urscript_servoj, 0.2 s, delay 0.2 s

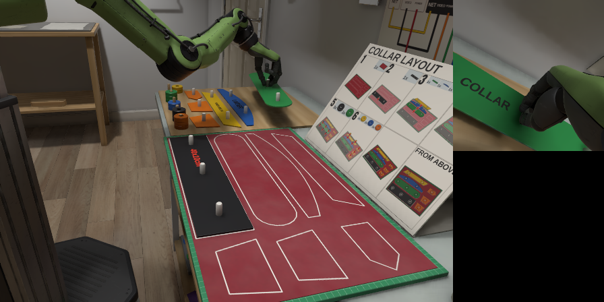R joints 24 38 83 -84 56, 546 -523 100, 5 -9 -100, 43 -90 10, 3, tips 15 37 125, 24 53 126, 6 56 126, -10 42 57. Torso joints 712. Base. Camera -535 -793 397, 83 31 -45, 37 -93 3
servoj([0.4110, 0.6587, 1.4440, -1.4677, 0.9755])
rq_move(247)
set_thumb([0.015, 0.037, 0.125])
set_index([0.024, 0.053, 0.126])
set_middle([0.006, 0.056, 0.126])
set_ring([-0.010, 0.042, 0.057])
set_torso([0.712])
set_base([0.000, 0.000, 0.0000])

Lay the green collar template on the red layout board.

servoj([0.4030, 0.6711, 1.4449, -1.4771, 0.9998])
rq_move(255)
set_thumb([0.015, 0.044, 0.123])
set_index([0.023, 0.050, 0.125])
set_middle([0.006, 0.052, 0.124])
set_base([0.000, 0.000, -0.0004])
